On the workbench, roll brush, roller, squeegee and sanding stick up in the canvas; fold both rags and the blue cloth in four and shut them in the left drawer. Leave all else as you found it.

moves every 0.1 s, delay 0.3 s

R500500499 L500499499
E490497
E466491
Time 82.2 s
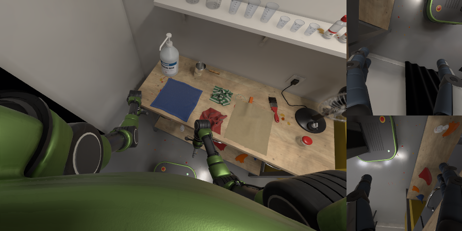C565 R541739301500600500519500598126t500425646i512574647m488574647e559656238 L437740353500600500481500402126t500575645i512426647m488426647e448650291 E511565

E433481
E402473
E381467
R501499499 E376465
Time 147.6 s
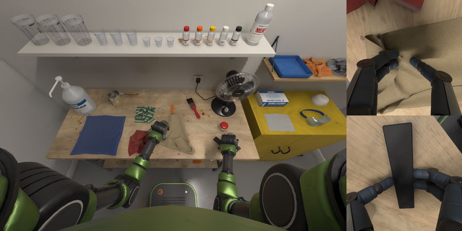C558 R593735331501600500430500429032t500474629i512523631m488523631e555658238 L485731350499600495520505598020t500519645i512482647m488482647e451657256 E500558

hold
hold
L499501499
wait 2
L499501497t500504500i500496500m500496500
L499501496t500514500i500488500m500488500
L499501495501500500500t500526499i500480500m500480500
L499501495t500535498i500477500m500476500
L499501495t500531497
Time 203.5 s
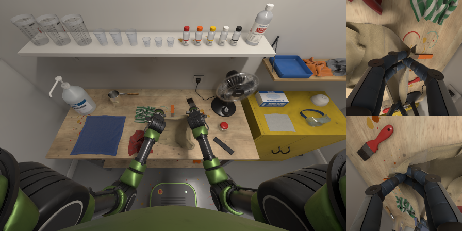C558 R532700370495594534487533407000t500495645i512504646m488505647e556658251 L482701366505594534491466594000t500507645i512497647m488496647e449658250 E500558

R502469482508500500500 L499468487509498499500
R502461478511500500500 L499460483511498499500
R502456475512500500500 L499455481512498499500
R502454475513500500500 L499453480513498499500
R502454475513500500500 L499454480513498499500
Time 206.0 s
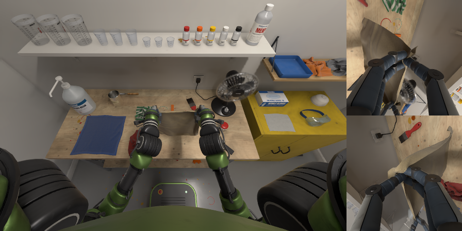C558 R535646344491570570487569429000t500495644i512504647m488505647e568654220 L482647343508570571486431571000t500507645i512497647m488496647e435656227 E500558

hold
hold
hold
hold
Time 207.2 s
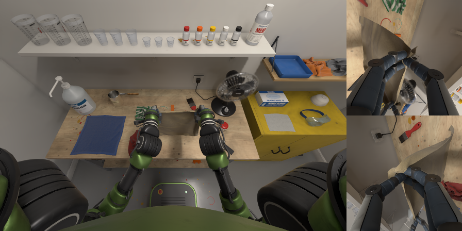C558 R535646344491570570487569429000t500495644i512504647m488505647e568654220 L482647343508570571486431571000t500507645i512497647m488496647e435656227 E500558

hold
hold
hold
hold
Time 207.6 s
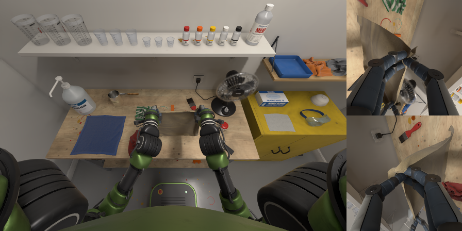C558 R535646344491570570487569429000t500495644i512504647m488505647e568654220 L482647343508570571486431571000t500507645i512497647m488496647e435656227 E500558

hold
hold
hold
hold
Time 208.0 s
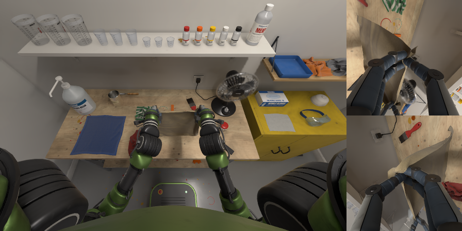C558 R535646344491570570487569429000t500495644i512504647m488505647e568654220 L482647343508570571486431571000t500507645i512497647m488496647e435656227 E500558

hold
hold
hold
B494500500
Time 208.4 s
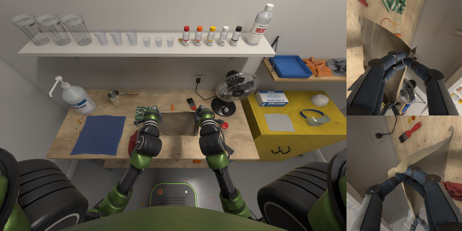C558 R535646344491570570487569429000t500495644i512504647m488505647e568654220 L482647343508570571486431571000t500507645i512497647m488496647e435656227 E500558

B481499500
B465497501
B454497501
B450497501
B454497501
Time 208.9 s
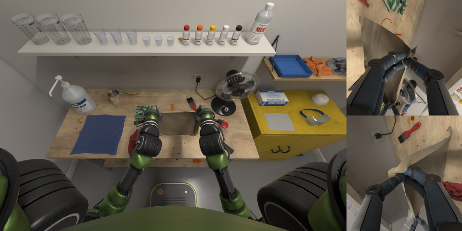C559 R535647343491571570487569429000t500495644i512504647m488505647e569654216 L482647342508571570486431571000t500507645i512497647m488496647e435655224 E500558

B464497501
B481498501
hold
hold
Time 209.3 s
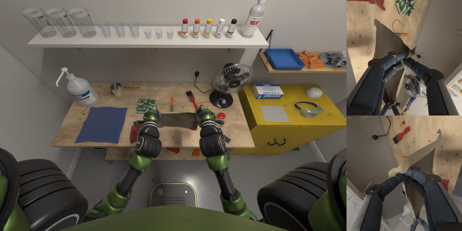C558 R535646344491570571487570430000t500495644i512504647m488505647e569654221 L482646343508570571486430570000t500507645i512497647m488496647e434656229 E500558

hold
hold
hold
hold
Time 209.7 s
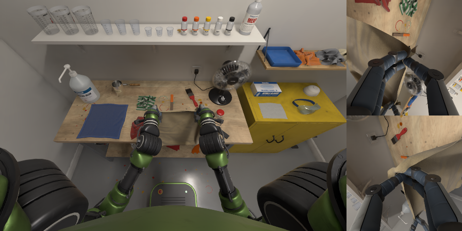C558 R535647345491570570487569429000t500495644i512504647m488505647e568654221 L482647344508570570486431571000t500507645i512497647m488496647e435656229 E500558

hold
hold
hold
hold
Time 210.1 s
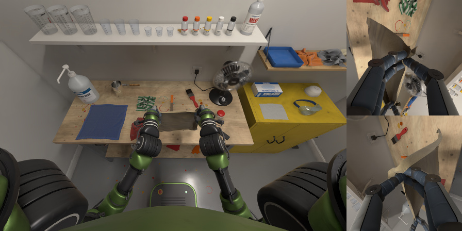C558 R535646344491570571487569429000t500495644i512504647m488505647e569654219 L482646343508570571486431571000t500507645i512497647m488496647e434656227 E500558

hold
hold
R500499497 L500499497
hold
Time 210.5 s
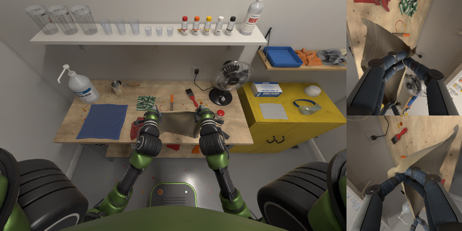C558 R535646344491570570487569429000t500495644i512504647m488505647e568654219 L482647343508570570486431571000t500507645i512497647m488496647e434656227 E500558

R500500499500500500500
hold
hold
hold
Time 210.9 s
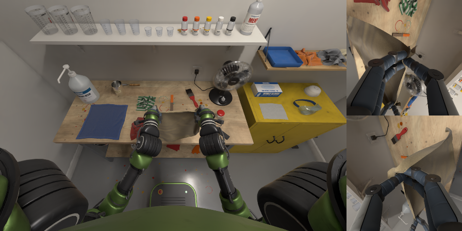C558 R535646344491570571487569429000t500495644i512504647m488505647e569654220 L482646343508570571486431571000t500507645i512497647m488496647e435656228 E500558

hold
hold
hold
hold
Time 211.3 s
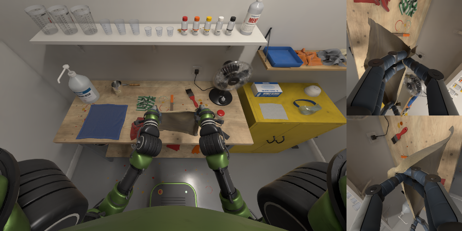C558 R535646344490570571487569429000t500495644i512504647m488505647e569654219 L482646343508570570486431571000t500507645i512497647m488496647e435656227 E500558

hold
hold
hold
hold
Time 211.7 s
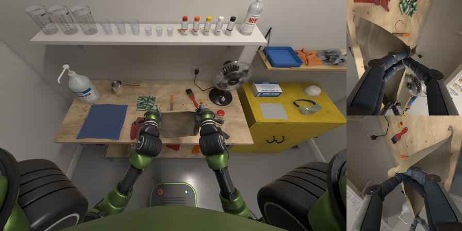C558 R535646344490570571487569429000t500495644i512504647m488505647e569654220 L482646343508570571486431571000t500507645i512497647m488496647e435656228 E500558

hold
hold
hold
hold
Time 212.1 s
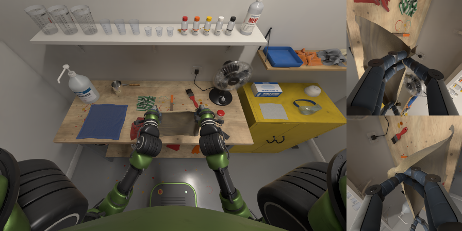C558 R535646344490570571487569429000t500495644i512504647m488505647e569654219 L482646343508570570486431571000t500507645i512497647m488496647e435656228 E500558

hold
hold
hold
hold
